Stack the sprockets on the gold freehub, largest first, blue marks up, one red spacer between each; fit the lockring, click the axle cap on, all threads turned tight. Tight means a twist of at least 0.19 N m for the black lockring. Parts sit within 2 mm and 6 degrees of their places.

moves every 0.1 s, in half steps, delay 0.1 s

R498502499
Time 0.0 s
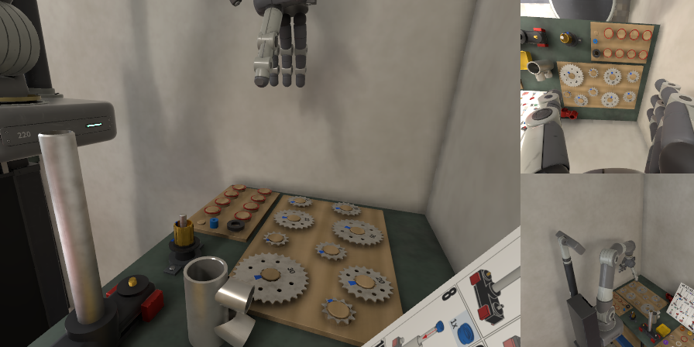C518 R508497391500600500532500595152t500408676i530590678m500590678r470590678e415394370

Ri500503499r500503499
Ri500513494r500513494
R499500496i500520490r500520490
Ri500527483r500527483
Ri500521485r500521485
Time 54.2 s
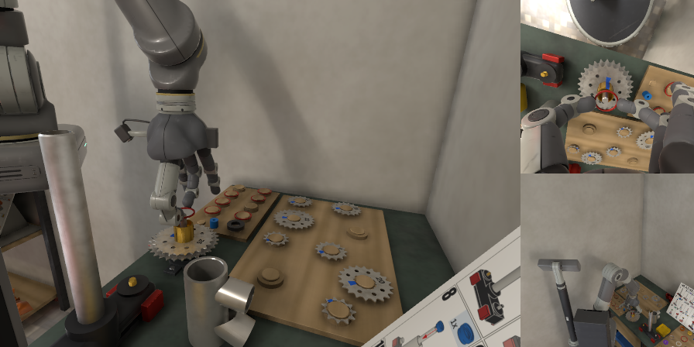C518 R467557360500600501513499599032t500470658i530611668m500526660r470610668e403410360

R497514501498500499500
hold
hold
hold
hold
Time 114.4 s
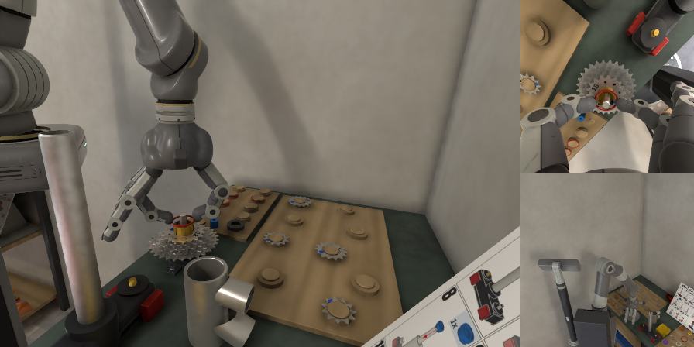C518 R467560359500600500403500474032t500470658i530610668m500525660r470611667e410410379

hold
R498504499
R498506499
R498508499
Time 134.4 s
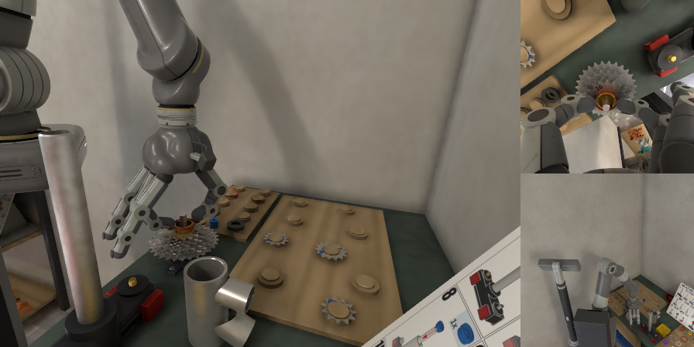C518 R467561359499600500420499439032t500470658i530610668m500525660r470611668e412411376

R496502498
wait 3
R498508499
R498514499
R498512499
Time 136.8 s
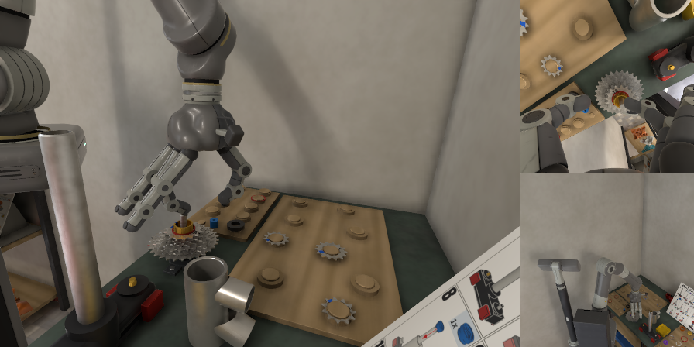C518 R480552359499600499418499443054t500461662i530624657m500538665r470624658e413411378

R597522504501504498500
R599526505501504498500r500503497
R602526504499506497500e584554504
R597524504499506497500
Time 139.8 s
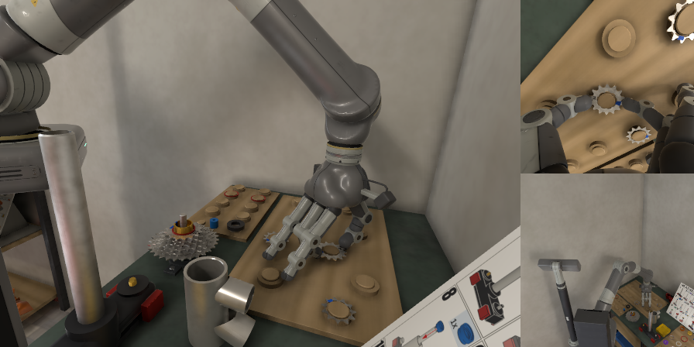C518 R536574362500600500412500452048t500463661i530616664m500535664r470618663e458444380

R498500499i500496503m500497499r500499501
R498498499t500501499m500497498
R498496499t500502499
R498492499
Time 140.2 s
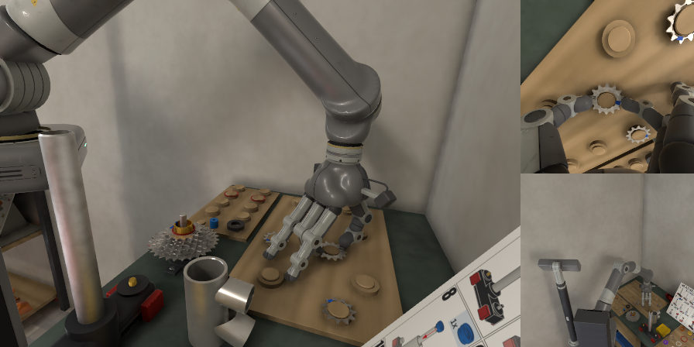C518 R536574362500600500412500452046t500464660i530610668m500533663r470617664e458444380

R494484499501502498500t500502499
R485470499501504498500
R464462499500512500500e477470506
R437462498499522502500e461458509
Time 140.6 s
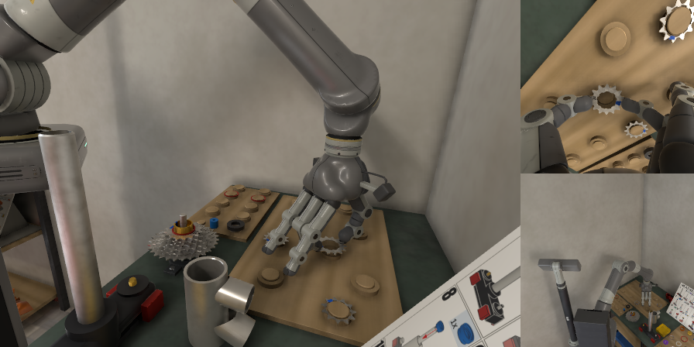C518 R534570362500600500411501454046t500464659i530610669m500533662r470616664e455441380

R416464496500528500500
R403468496500530500500
R398470496499530502500
R396472495499530502500
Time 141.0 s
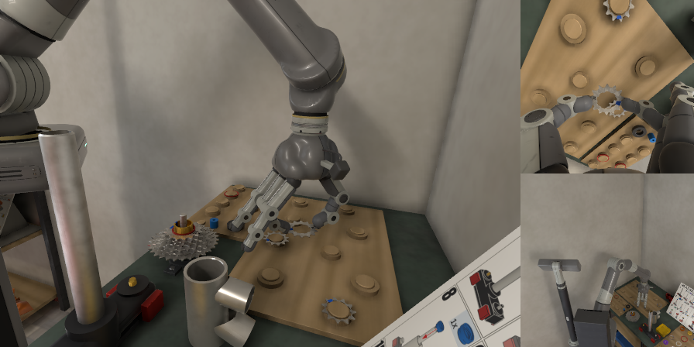C518 R518562361501600500404501472046t500464659i530610669m500533662r470616664e443428382

R397472493501530503500
R396472495501530503500
R398474496499530502500
R398476496499530502500
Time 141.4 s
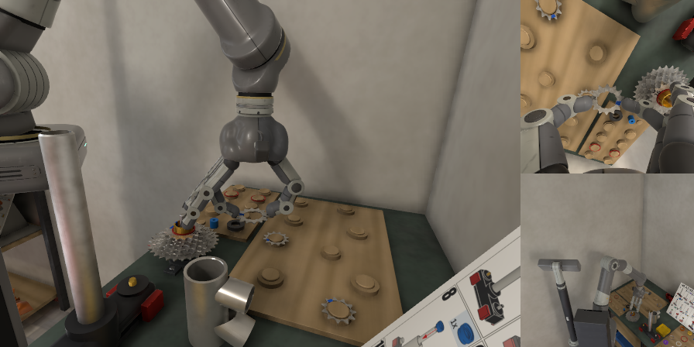C518 R495555360501600500400501495046t500464659i530610669m500533662r470616664e426417383

R399482494501524503500
R404492494501514503500
R423508495
R452530497
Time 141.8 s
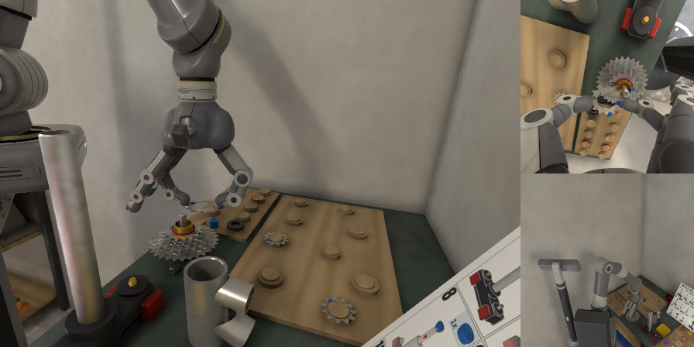C518 R473551359501600500401501513046t500464659i530610669m500533662r470616664e407410381

R477540497
R492536498499500502500
R496522498
R498510499
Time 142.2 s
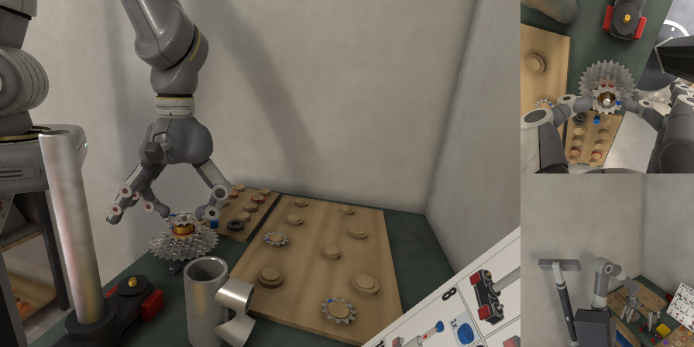C518 R467558359500600500401500513046t500464659i530610669m500533662r470616664e409410381

hold
hold
hold
R497502496509500500500
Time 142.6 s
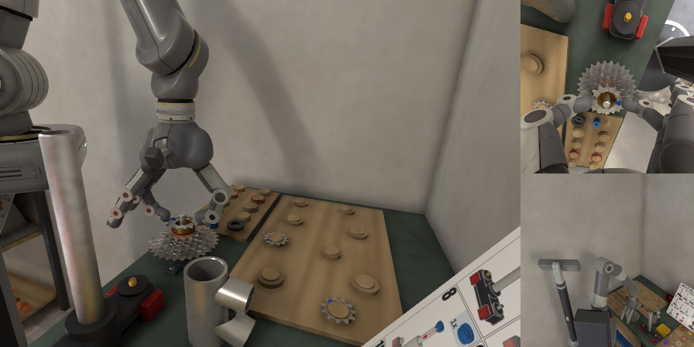C518 R467559359500600500401500513046t500464659i530610669m500533662r470616664e410411381

R498504495518500500500
R499506493513500500500
R499506497
R498506504
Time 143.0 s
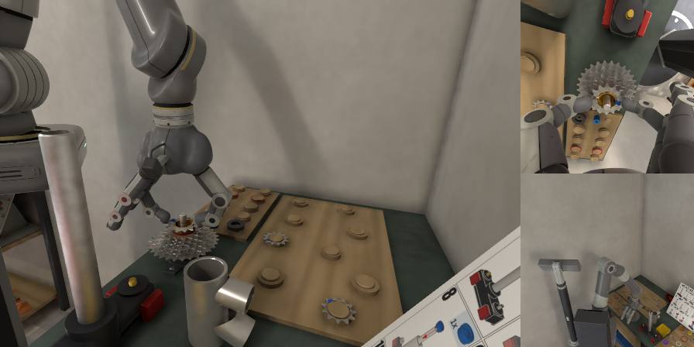C518 R467560358499600508401498513046t500464659i530610669m500533662r470616664e413411378

R498504504496500500500e512502504
R499502502490500502500e509502509
R497502501490500502500
R498502499491500500500
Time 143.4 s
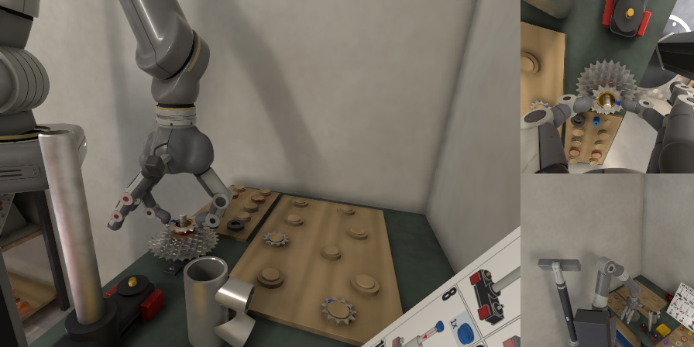C518 R467561359499600504401498513046t500464659i530610669m500533662r470616664e413411379

R498502499493500501500
hold
hold
hold
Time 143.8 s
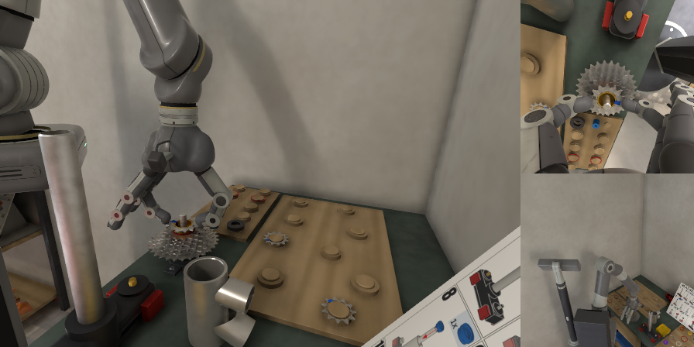C518 R467561359498600500401498513046t500464659i530610669m500533662r470616664e413411381

R498506499
R498512499
R498512499
Rt500502499
R498502499t500501501i500503497m500499500r500502498
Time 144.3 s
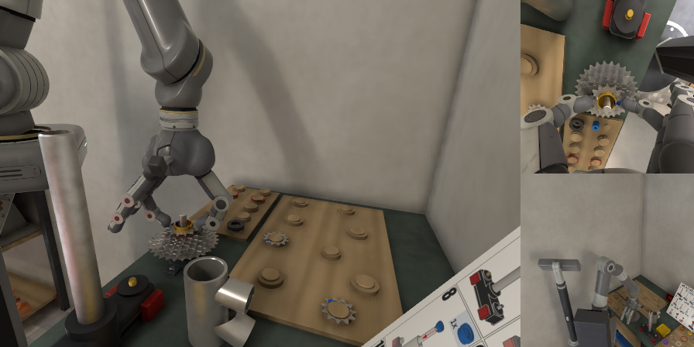C518 R467562359498600500401498513046t500464659i530610669m500533662r470616664e415412381

R498500499t500499501i500510492m500502502r500505496
R501498498t500496504i500514489m500505504r500509492
R501494498t500495504i500510493m500505504
Rt500497503i500506495r500505496
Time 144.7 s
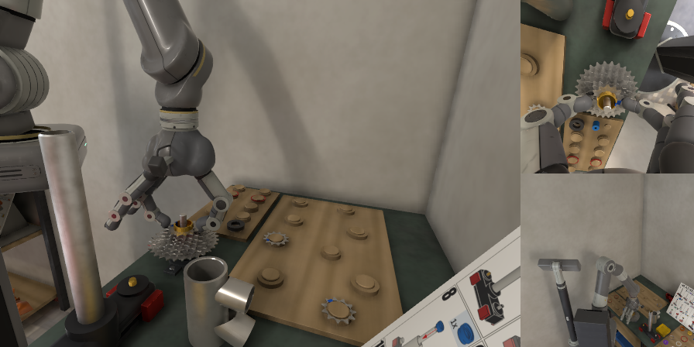C518 R467562359498600500401498513049t500463661i530618662m500535664r470619662e415412381

R500494500i500502498r500505496
R498482499r500503497
R499466502t500503496m500496494r500501499
R502458522500490500500t500505493
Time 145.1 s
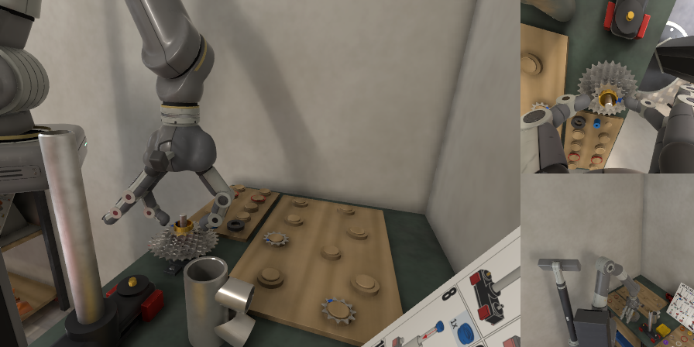C518 R468560359498600500401498513056t500460665i530620661m500538666r470624658e412411381

R508458545500480500500m500496495
R513480573500476500500t500501500i500504496m500499501r500501499
R517504591501476498500t500498501i500505495m500499499r500502498
R520518599501476498500t500499503m500498499
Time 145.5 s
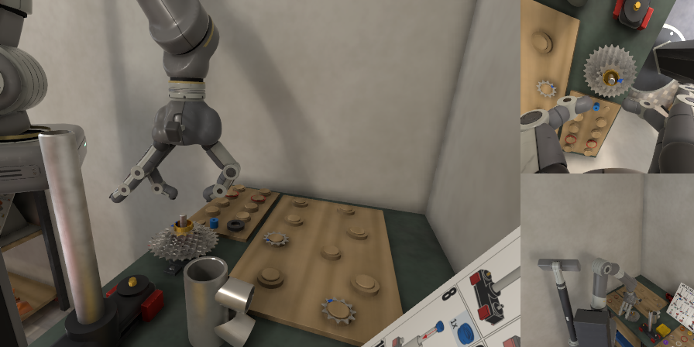C518 R469552369499600499400499501046t500464658i530620662m500534661r470623659e404409382

R518520598502476501500i500503497m500494497r500500499
R516524597502476501500t500502498i500505495m500500499r500503498
R518526598501476498500i500505496m500502500r500505496
R518524598501474498500m500503501r500504496
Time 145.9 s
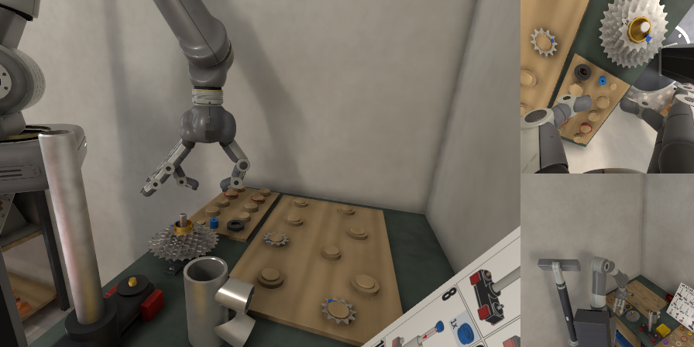C518 R474556391498600499402498482044t500463660i530618663m500530659r470621661e410411389

R518524598503474499500
R517524595503476499500i500504496r500501499
R517524593503476499500r500503498
R515524583502476496500r500504496
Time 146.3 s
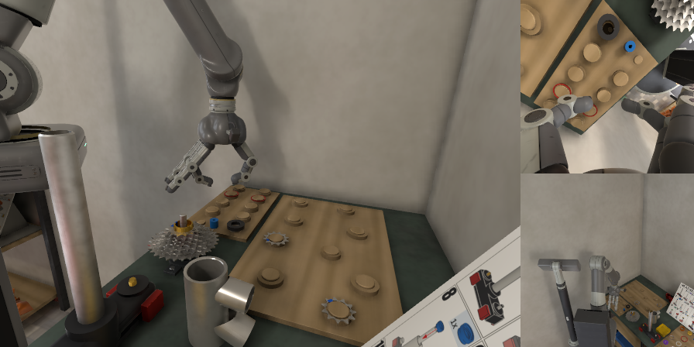C518 R479561413499600499407499464045t500465658i530623659m500533660r470622660e417415398

R512526567502476496500i500504496r500502498
R507530542503480499500
R505532521503484499500
R502520505
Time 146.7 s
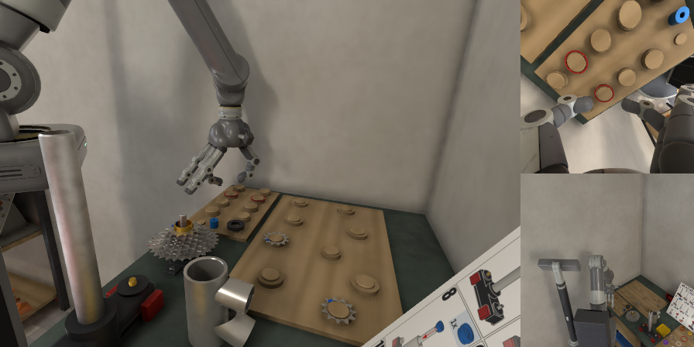C518 R482567428500600499415499448045t500465658i530621660m500533660r470625657e423420406

hold
R496500498
R498500499500500500500
hold
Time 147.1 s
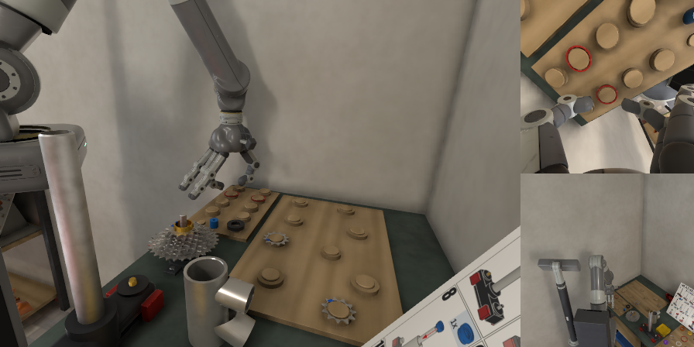C518 R482570429500600500417500445045t500465658i530621660m500533660r470625657e424421407

hold
R496514498e521512502
R496526498
R497526496
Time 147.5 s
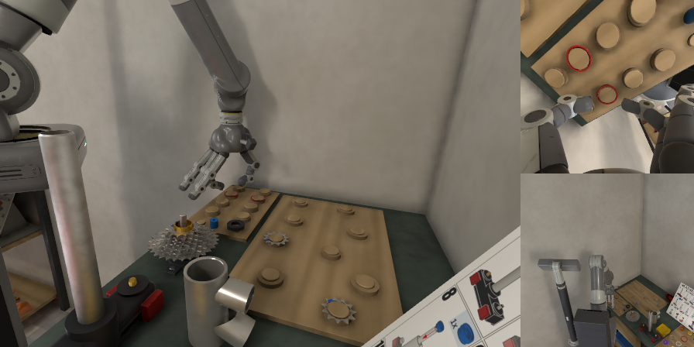C518 R482570429500600500417500445045t500465658i530621660m500533660r470625657e425421407

R498518499
R498510499
R498506499
hold
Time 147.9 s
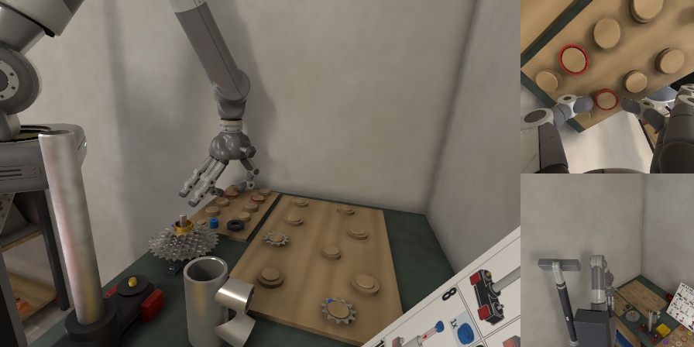C518 R482575429500600500417500445045t500465658i530622660m500533660r470625657e428423408

hold
Rt500506500i500503497m500496500
Rt500507500m500490500
Rm500495500
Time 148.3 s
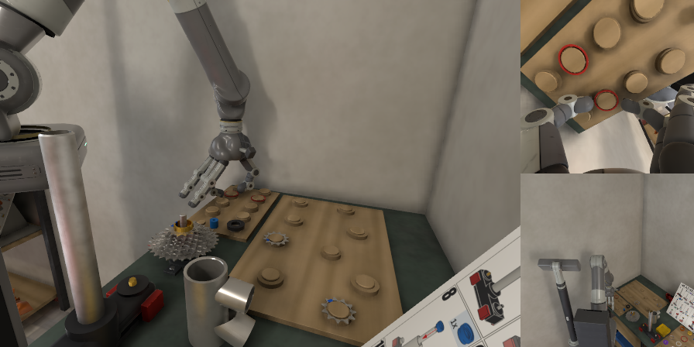C518 R482575429500600500417500445040t500467658i530621660m500531660r470625657e428423408

Rt500504500m500495500
Rt500498500m500499500
Rt500499499i500502498m500496499r500497503
Ri500499500r500493506
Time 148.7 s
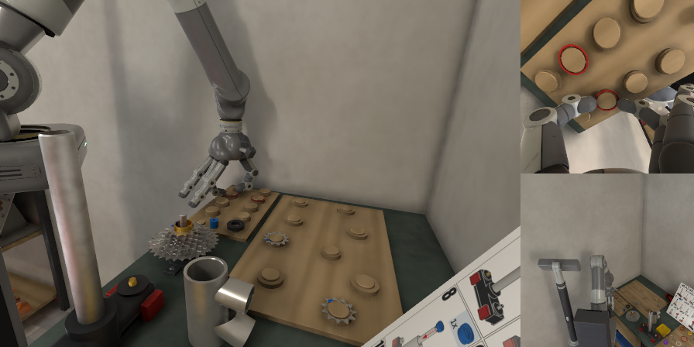C518 R482575429500600500417500445033t500470658i530620661m500526660r470625657e428423408

R498500499t500502499i500499501m500496499
R498498499i500499500r500495504
R498494499i500501499r500495504
R499488497r500495504
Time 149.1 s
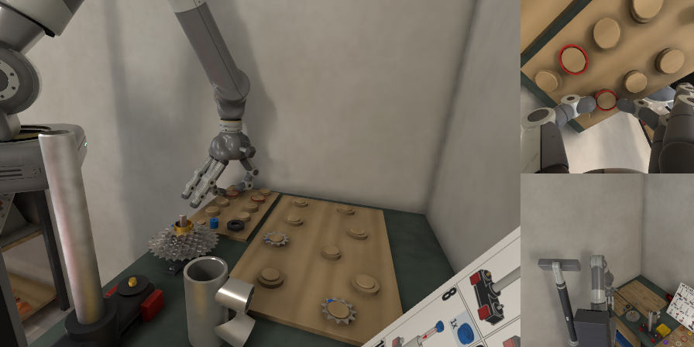C518 R482574429500600500417500445032t500470658i530617664m500525660r470618663e428423408

R498474492i500495503
R493462478
R486460450500498500500
R482464423i500498502
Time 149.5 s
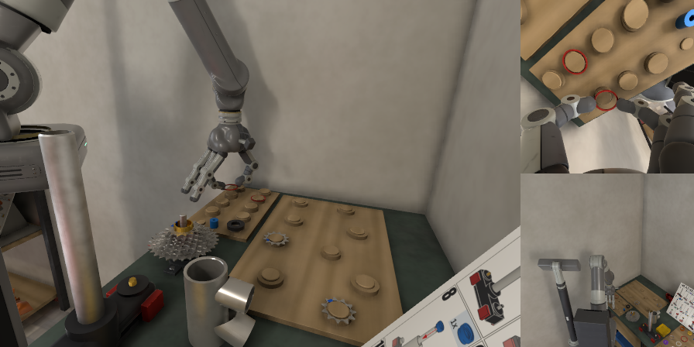C518 R481568425500600500417500444032t500470658i530612666m500525660r470614666e424420405

R479468407500498500500
R477472402
R477474399500498500500
R477474397499498502500
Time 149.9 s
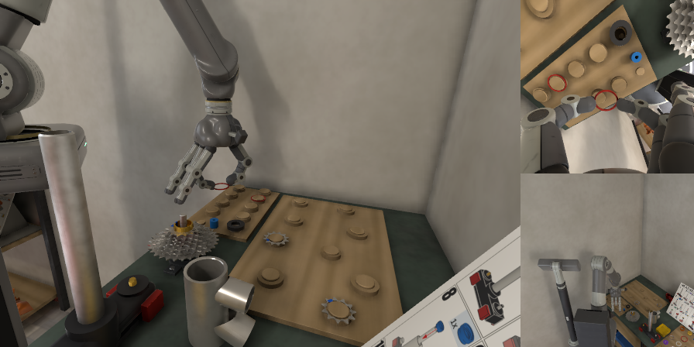C518 R477561405501600500418501443032t500470658i530611668m500525660r470614666e416414394

R477472397499498502500
R477472397497498501500
R477474399497498501500
R477478397500498500500
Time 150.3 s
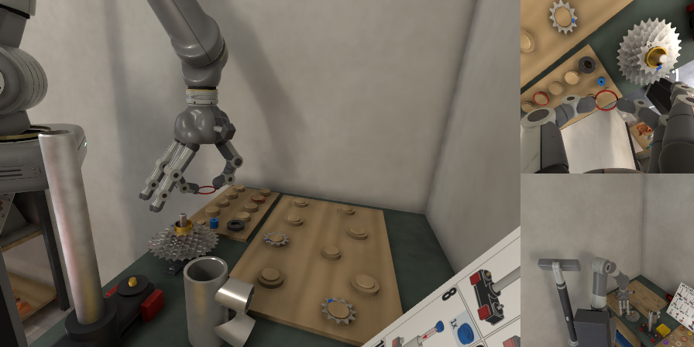C518 R472554382500600500419500442032t500470658i530611668m500525660r470614666e407409384

R478486400500498500500
R480498410497498501500
R486520436497498501500
R493538462497498501500
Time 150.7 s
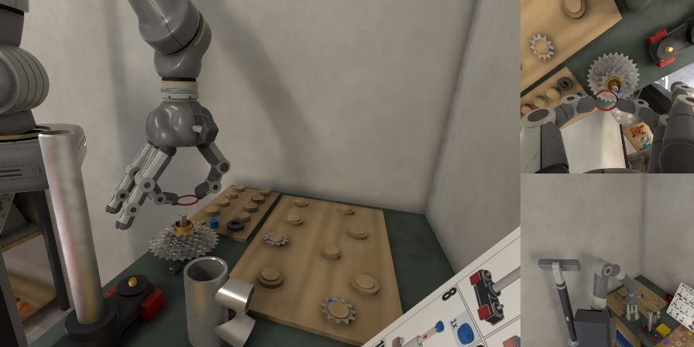C518 R467552362501600501420501440032t500470658i530611668m500525660r470614666e402408378

R495540484
R497530496
R498516499
hold
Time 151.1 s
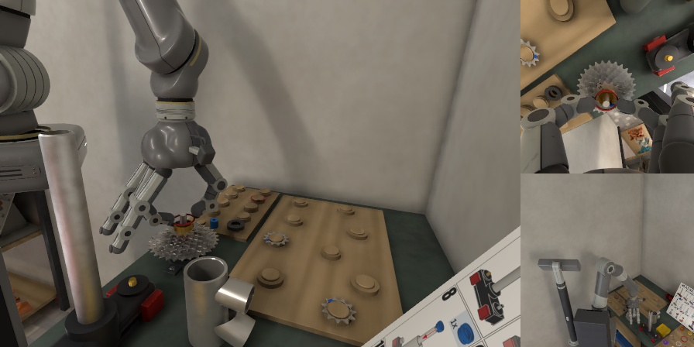C518 R467559359500600500420500439032t500470658i530611668m500525660r470614666e410410378

hold
hold
R498504499498500504500
R498506499496500507500
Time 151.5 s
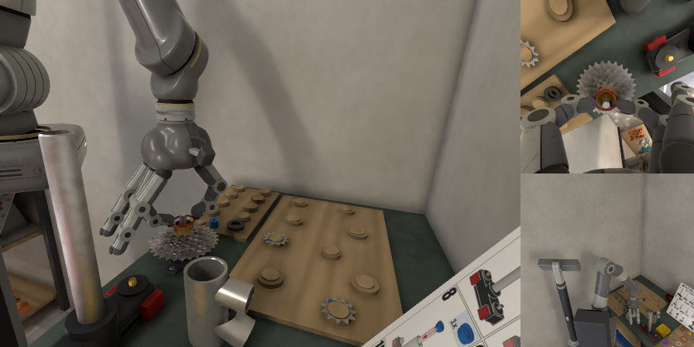C518 R467560359500600499420499440032t500470658i530611668m500525660r470614666e410410378

R500506500
hold
R496506498
R498508499
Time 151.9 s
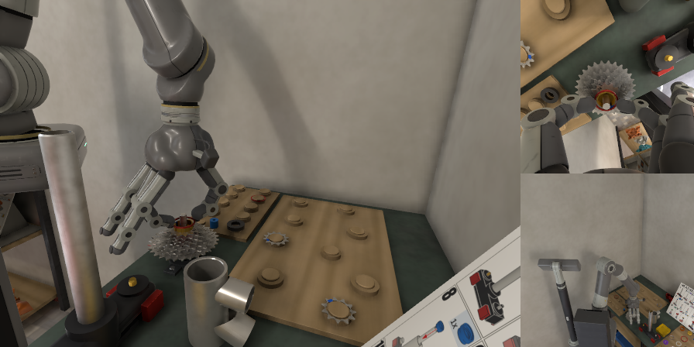C518 R467560359497600498420496440032t500470658i530611668m500525660r470614666e413411379

R497506501
hold
R498502499
hold
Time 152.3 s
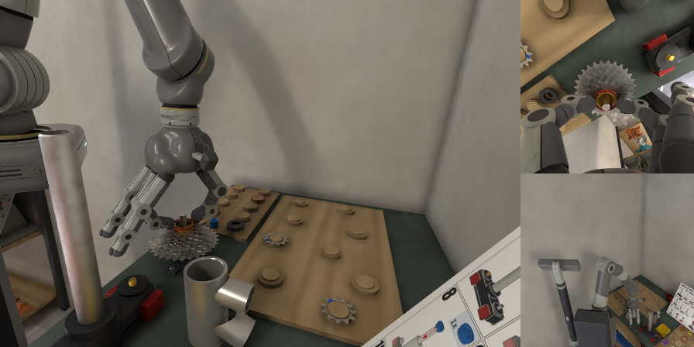C518 R467561359497600498420496440032t500470658i530611668m500525660r470614666e413411379

hold
R498502499
R498506499
R498506499
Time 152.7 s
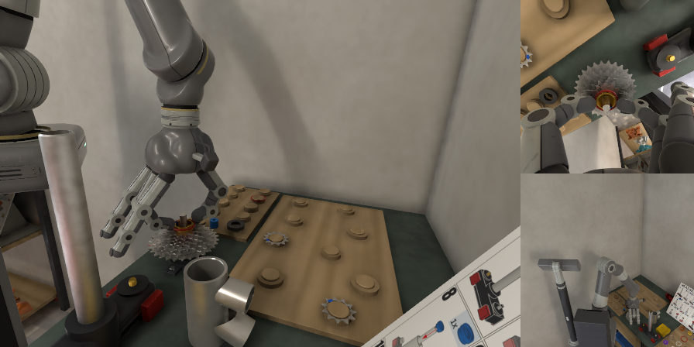C518 R467562359497600498420496440032t500470658i530611668m500525660r470614666e414411379

R498506499t500501500i500500499
Ri500500499m500499500
Rt500499500i500501500m500501500
Rt500498500i500501500m500503500
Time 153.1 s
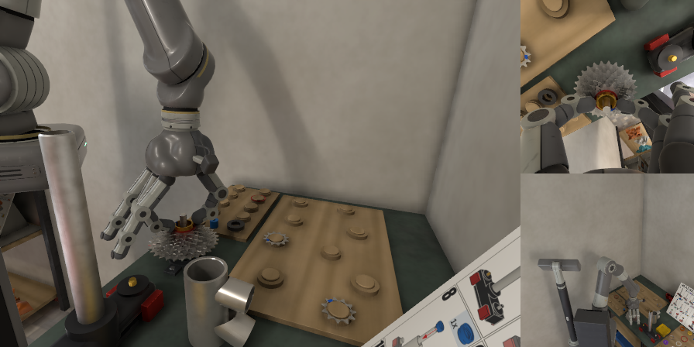C518 R467562359497600498420496440032t500470658i530610668m500525660r470614666e415412379

Rt500496500m500504500
Rt500495500m500505500
Ri500506495m500505500r500505496
Rt500499500i500510492r500508493
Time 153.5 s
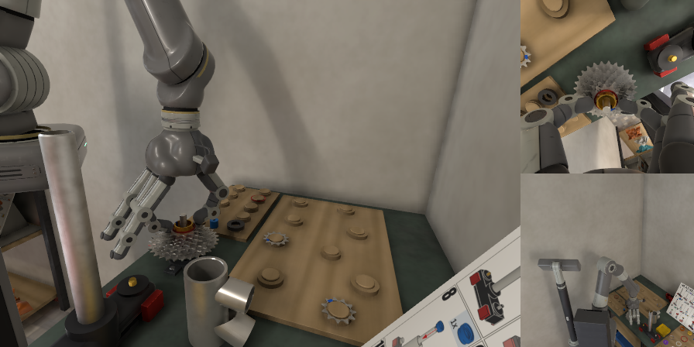C518 R467562359497600498420496440040t500466658i530611668m500529660r470614666e415412379

R498498499t500497501i500510492m500505500r500509493
R496484498i500508494r500506495
R498470499500498500500i500505496r500504497
R504464502500486500500
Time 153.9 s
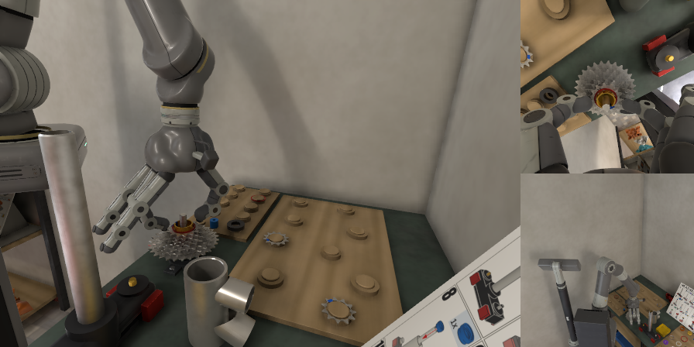C518 R467560359497600498421496439048t500463658i530623658m500535661r470623659e413411379

R512466504500474500500r500501499
R522476505502468501500
R532486508503466499500
R536498510502466501500
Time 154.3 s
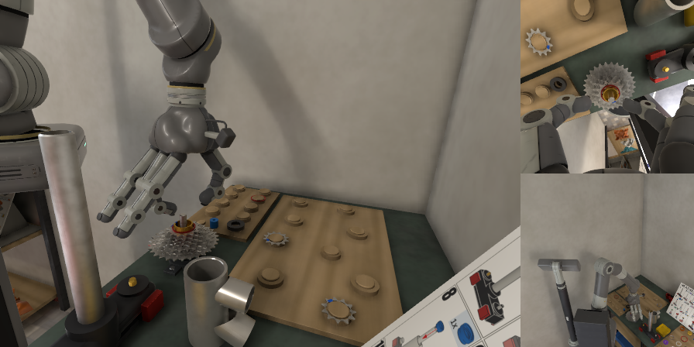C518 R471553360497600498434497425049t500463659i530624658m500535661r470624657e408409379

R537504511502468501500
R537508511503468499500
R536510510501466498500
R536512510501466498500e539516496
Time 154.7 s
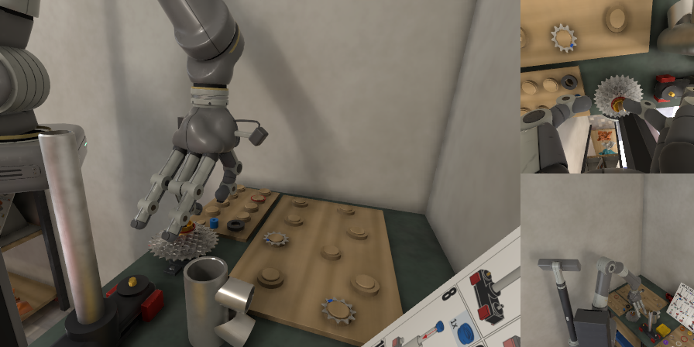C518 R479554362498600498456498410049t500463659i530624658m500535661r470624657e413411379

R536512510503466499500
R534512509503466499500
R536514510501466498500
R536514510501468498500
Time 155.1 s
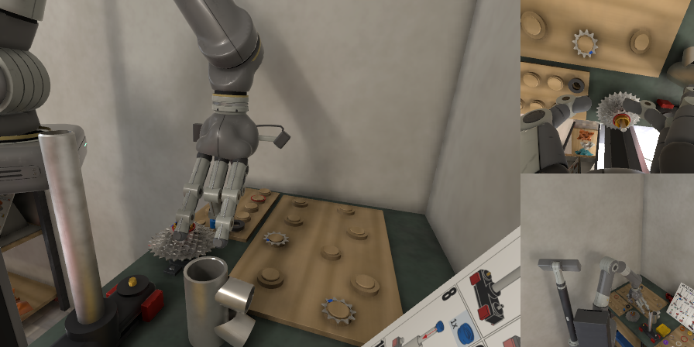C518 R488556365498600499482499402049t500463659i530624658m500535661r470624657e420414378

R536514510501468498500
R534514509501466498500
R534516509501466498500
R536516510503466499500
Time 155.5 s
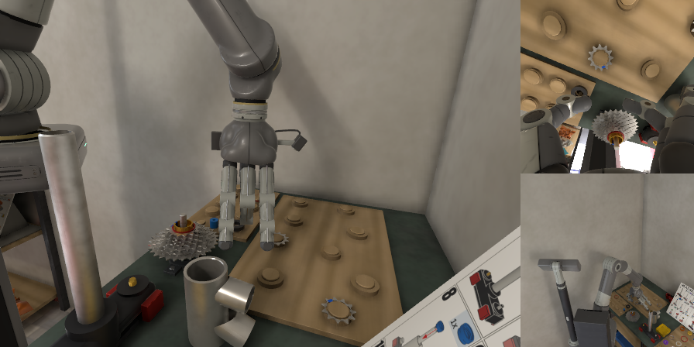C518 R496559367499600499508499400049t500463659i530624658m500535661r470624657e427417377

R536516510503466499500
R534516509501468498500
R533516511501468498500
R533518511501466498500
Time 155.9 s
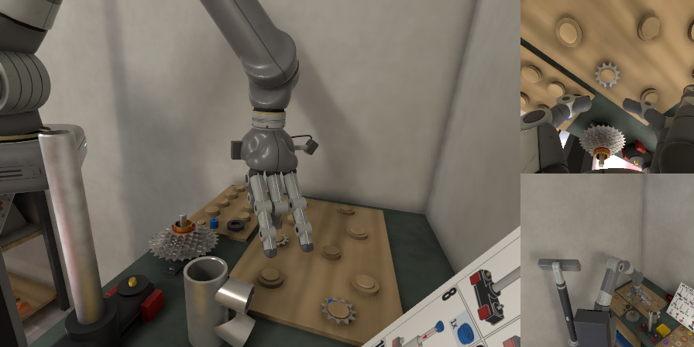C518 R504563370499600500533500406049t500463659i530624658m500535661r470624657e434422376

R528522506501466498500
R520528506501472498500
R512530504501480498500
R504520502
